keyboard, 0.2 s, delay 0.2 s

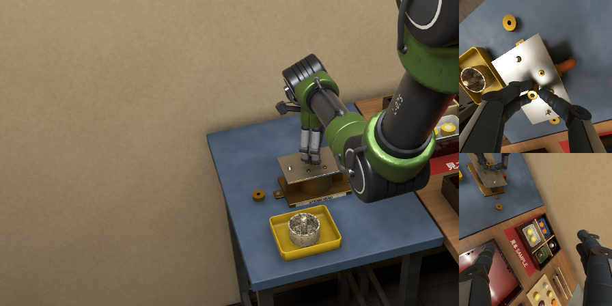R 403 654 1007, -27 75 61, 18 -58 79, 126, tips 0 -75 146, 12 74 147, -12 74 147. L 95 868 1036, -5 99 -12, 36 13 92, 9, tips 0 13 146, 12 -13 147, -12 -12 146. Base. Camera 965, -7 63 77, 99 11 0

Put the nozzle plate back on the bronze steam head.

L> z17 thumb 0 1 0 index 0 1 -1
